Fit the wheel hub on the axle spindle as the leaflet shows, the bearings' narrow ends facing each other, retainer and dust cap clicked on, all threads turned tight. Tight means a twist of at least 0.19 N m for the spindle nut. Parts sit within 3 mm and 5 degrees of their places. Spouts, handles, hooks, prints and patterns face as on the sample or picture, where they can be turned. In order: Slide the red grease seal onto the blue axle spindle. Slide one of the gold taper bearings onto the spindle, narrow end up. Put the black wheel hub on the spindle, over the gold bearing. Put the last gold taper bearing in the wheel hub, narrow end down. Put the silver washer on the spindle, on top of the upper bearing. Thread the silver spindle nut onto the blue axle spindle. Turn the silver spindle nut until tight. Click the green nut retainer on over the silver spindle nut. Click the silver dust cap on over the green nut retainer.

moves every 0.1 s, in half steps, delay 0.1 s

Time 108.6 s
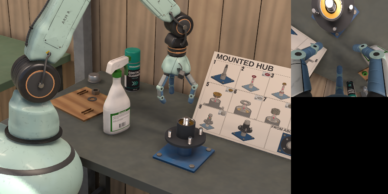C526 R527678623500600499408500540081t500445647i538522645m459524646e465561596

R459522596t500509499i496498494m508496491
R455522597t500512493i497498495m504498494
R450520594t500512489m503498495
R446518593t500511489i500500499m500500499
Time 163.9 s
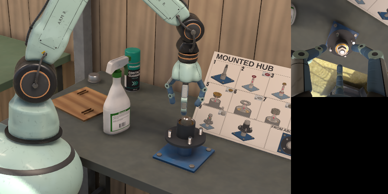C526 R533673600500600500578500437073t500455646i538521646m462523646e464559589

R452534590
R452534590
R454530592
R455526595
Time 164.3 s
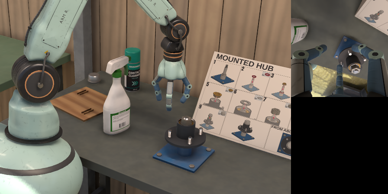C526 R523680617500600500578500437073t500455646i538522646m462523646e463560594

R455526597
R455524595
R455522597
R453522596
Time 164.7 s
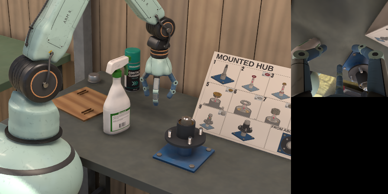C526 R512686641500600500578500437073t500455646i538522646m462522646e462563606

R450522594
R443520586
R436520581
R427522575
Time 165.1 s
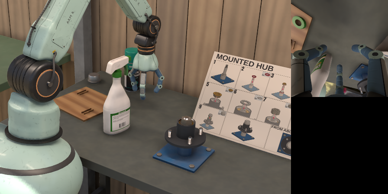C526 R502690659500600500578500437073t500455646i538522646m462522646e461567613

R420522567
R414522558
R408524550
R416528539500500500500
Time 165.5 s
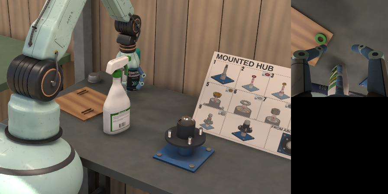C526 R485695674500600500578500437073t500455646i538522646m462522646e455570622

R432532533
R461538518
R487540505
R500524500
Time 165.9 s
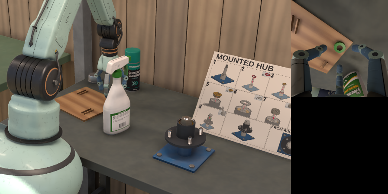C526 R470703682500600499578499437073t500455646i538522646m462522646e451575630

hold
R500500498
hold
R500502500t500504500i496498500m504497500
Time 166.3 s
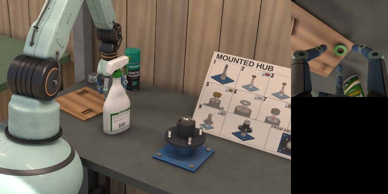C526 R470705681500600500578500437073t500455646i538522646m462522646e451575631

R502510500
R504520501t500505500i496498500m504497500
R502524500t500504500i496498500m504498500
R502524500t500504500i496498500m504498500
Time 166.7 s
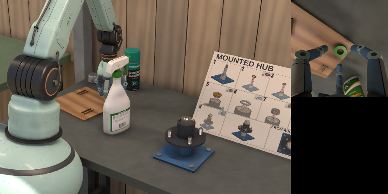C526 R470708681500600500578500437065t500459646i535520646m465520646e452577632

R500518498t500504500i496498500m504498500
R500510498t500504500i496497500m504498500
Rt500504500i496497500m504498500
Rt500504500i496498500m504498500
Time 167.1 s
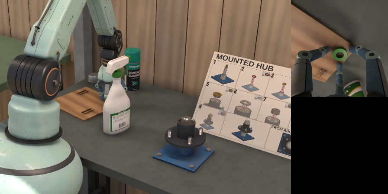C526 R470712681500600500578500437055t500464646i531518646m469518646e453579634

Rt500504500i496498500m504497500
Rt500504500i496498500m504497500
Rt500504500i496498500m504498500
Rt500504500i496498500m504498500
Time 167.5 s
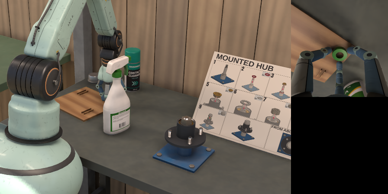C526 R471712681500600500578500437045t500469646i526515646m474515646e453579634

Rt500504500i496498500m504498500
Rt500504500i496498500m504498500
Rt500505498i493495497m507496497
Rt500517493i478487488m522487488
Rt500527486i466480477m534480476
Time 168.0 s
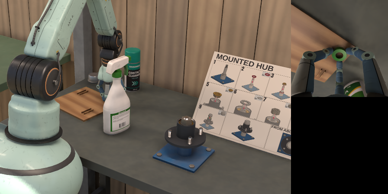C526 R471711681500600500578500437037t500473647i523514647m477513647e453579634

Rt500530484i464479474m536479473
Ri466480475m535480474
hold
Rm535479474
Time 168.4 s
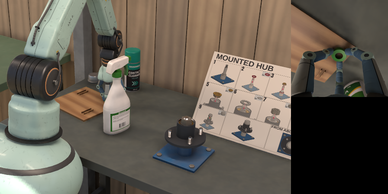C526 R471712681500600500578500437034t500474646i521512645m479513646e453579634

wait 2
R500496502
R500490502
R500484500
R500482498
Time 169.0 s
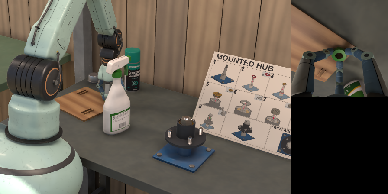C526 R470710682500600500578500437034t500474646i521512645m479513646e452578633

hold
R500498500
hold
hold
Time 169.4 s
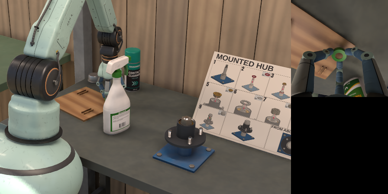C526 R470708681500600500578500437034t500474646i521512645m479513646e452577632

R500482500
R502464498
R517456489
R536456477i466481476m534478474
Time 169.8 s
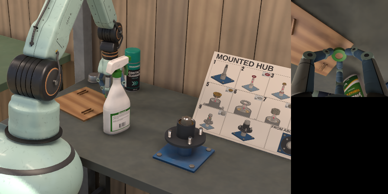C526 R472702680500600500578500437034t500474646i521512645m479513646e451573628

R559460463
R578468451
R583474444
R584476440
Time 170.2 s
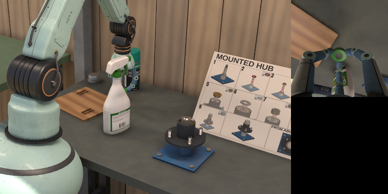C526 R488694670500600500578500437034t500474646i520513645m478512646e456569620

R577478436
R572478429
R566476422
R556474418
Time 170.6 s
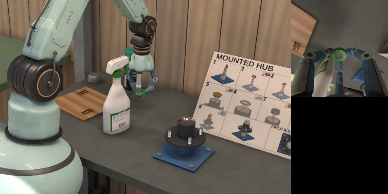C526 R502690657500600500578501437034t500474646i520513645m478512646e460566613

R549474412t500529484i467479476
R546474409
R544474409
R544472409
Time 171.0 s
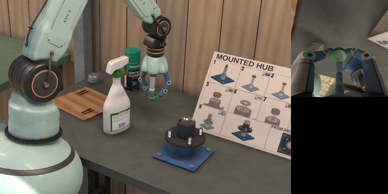C526 R513684637500600501578500437034t500474645i520512645m478512646e461562603

R545470411
R547470412
R549470414
R551468415
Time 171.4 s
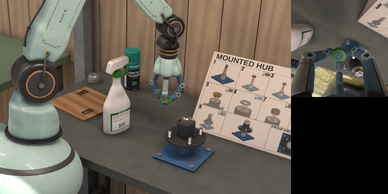C526 R523677617500600501578500437034t500474645i520512645m478512646e461559594

R549470414
R548474416
R542486429
R534500444
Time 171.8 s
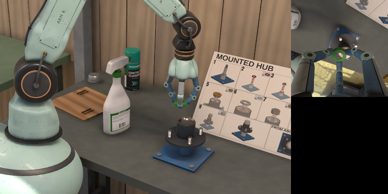C526 R534671598500600501578500437034t500474645i520512645m478512646e463558588

R519518469
R506530491
R498524500
R498508502500500500500
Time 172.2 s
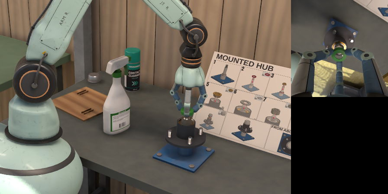C526 R537676593500600500578500437034t500474645i520512645m478512646e468560586

hold
hold
R502510500
R502522500
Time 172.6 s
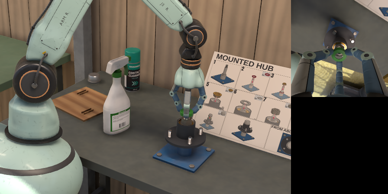C526 R537677593500600500578500437034t500474645i520512645m478512646e469561586

R502526500
R500524500
R500522500
R500520500
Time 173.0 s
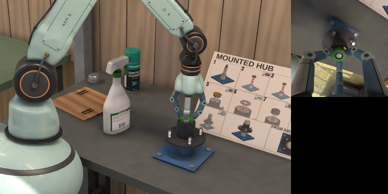C526 R537682593500600500578500437034t500474645i520512645m478512646e472563587

R500520500i468479476
R500524500
R500524500i467480476m536480475
hold
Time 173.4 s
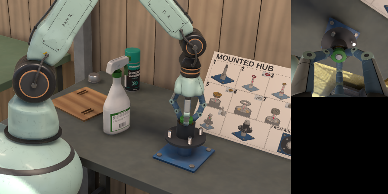C526 R537683593500600500578500437033t500474645i520512644m479513645e473563587

hold
R500510500
R500500500
R500496500
R500494500
R500494500
